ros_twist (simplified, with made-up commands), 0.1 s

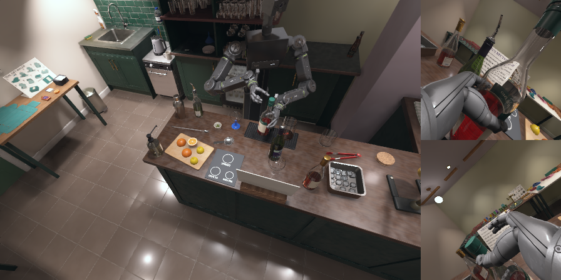R 554 -87 380, 71 70 -13, 70 -71 5, 55, tips 13 6 104, 20 74 105, 5 73 105, -9 34 55, -18 33 50. L 586 -67 214, 29 -92 -26, -95 -32 6, 71, tips 12 3 104, 16 -85 105, 3 -75 105, -11 -76 103, -23 -79 90. Base. Camera 1430 -316 1141, -61 -8 -79, 0 99 -10

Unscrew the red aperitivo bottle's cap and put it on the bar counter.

right_twist: {linear: {x: 0.003, y: 0.013, z: 0.010}, angular: {x: 0.02, y: -0.03, z: 0.01}}
right_gripper: {position: 0.055}
right_thumb: {thumb_x: 0.000, thumb_y: 0.000, thumb_z: 0.000}
right_index: {index_x: 0.000, index_y: 0.000, index_z: 0.000}
right_middle: {middle_x: 0.000, middle_y: 0.000, middle_z: 0.000}
right_ring: {ring_x: 0.000, ring_y: 0.000, ring_z: 0.000}
right_little: {little_x: 0.000, little_y: 0.000, little_z: 0.000}
left_twist: {linear: {x: 0.000, y: 0.000, z: 0.000}, angular: {x: 0.00, y: 0.00, z: 0.00}}
left_gripper: {position: 0.056}
left_thumb: {thumb_x: 0.000, thumb_y: 0.000, thumb_z: 0.000}
left_index: {index_x: 0.000, index_y: 0.000, index_z: 0.000}
left_middle: {middle_x: 0.000, middle_y: 0.000, middle_z: 0.000}
left_ring: {ring_x: 0.003, ring_y: 0.025, ring_z: -0.002}
left_little: {little_x: 0.000, little_y: 0.000, little_z: 0.000}
cmd_vel: {linear: {x: 0.000, y: 0.000}, angular: {z: 0.00}}
